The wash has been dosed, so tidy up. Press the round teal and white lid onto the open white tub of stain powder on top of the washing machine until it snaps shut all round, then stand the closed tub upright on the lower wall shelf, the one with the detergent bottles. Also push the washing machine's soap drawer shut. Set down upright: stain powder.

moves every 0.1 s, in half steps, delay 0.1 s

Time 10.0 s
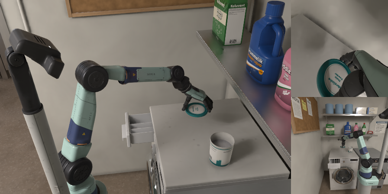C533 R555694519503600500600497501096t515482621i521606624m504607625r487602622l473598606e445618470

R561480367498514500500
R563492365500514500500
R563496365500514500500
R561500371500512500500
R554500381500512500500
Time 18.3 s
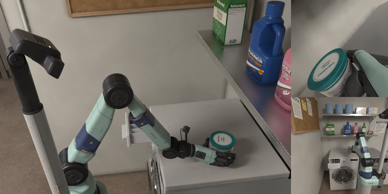C533 R576718475577526558560500420096t515474616i521615619m504616619r488617616l471613596e470626456

Rt500505503i500496503m500496503r500493503l500491506
Rt500505503i500496503m500495503r500493503l500492505
Rt500505503i500494503m500495503r500494502
Rt500506503i500498500m500495502l500496502
Rt500506503m500495501r500495500l500496502
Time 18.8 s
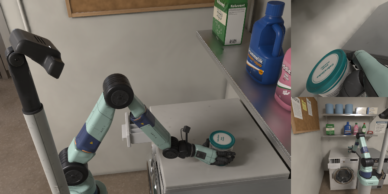C533 R576718475577526558560500420096t515481620i521607624m504609624r488606622l472601604e470627456

Rt500501500m500495500l500495502
Rm500495500r500496500l500495502
Rm500495500r500495500l500495502
Rm500494500l500494501
Rm500495500r500496500l500495500
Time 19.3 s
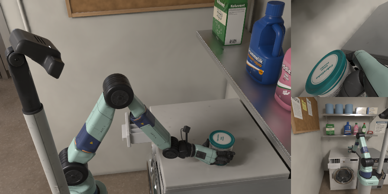C533 R576718475577526558560500420096t515483620i521606624m504602625r488601622l473591608e470627456

Rm500495500r500495500l500499500
R500496500m500495500l500503499
R498478502m500495500r499495500
R496458504m500495500r499495500
R481436511t501507502i500496501m500498500r499500500l499507498
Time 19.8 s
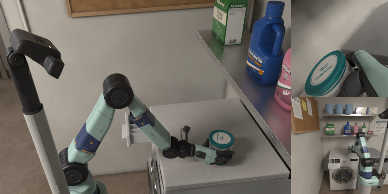C533 R576718475577526558560500420096t515482620i521604625m504594625r488593622l473587610e470626456

R463422522500498500500t502522505i500489503m500495500r501501500
R440408535500496500500t503536505i500482503m500490499
R424394544500494500500t504537504i500483503m500487499r501493500
R413384551500492500500t505535503m501486499
R413378555500492500500
